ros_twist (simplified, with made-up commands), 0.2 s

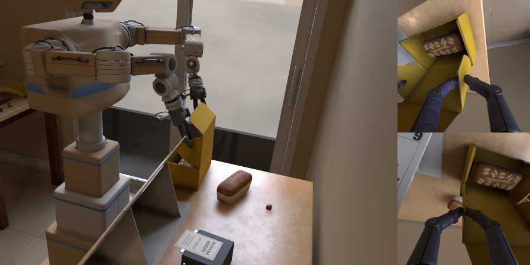R 481 -108 1054, 39 12 -91, -24 97 3, 0, tips 0 -7 146, 0 7 146. L 463 116 1050, 39 -32 -87, 26 94 -23, 0, tips 0 7 145, 0 -7 146. Base. Camera 798 -1189 1628, -23 87 -42, 95 30 8

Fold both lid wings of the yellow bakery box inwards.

right_twist: {linear: {x: -0.015, y: 0.026, z: -0.006}, angular: {x: 0.52, y: 0.00, z: -0.50}}
right_gripper: {position: 0.000}
right_thumb: {thumb_x: 0.000, thumb_y: 0.000, thumb_z: 0.000}
right_index: {index_x: 0.000, index_y: 0.000, index_z: 0.000}
left_twist: {linear: {x: -0.010, y: -0.039, z: -0.005}, angular: {x: -0.33, y: 0.04, z: 0.58}}
left_gripper: {position: 0.000}
left_thumb: {thumb_x: 0.000, thumb_y: 0.000, thumb_z: 0.000}
left_index: {index_x: 0.000, index_y: 0.000, index_z: 0.000}
cmd_vel: {linear: {x: 0.000, y: 0.000}, angular: {z: 0.00}}
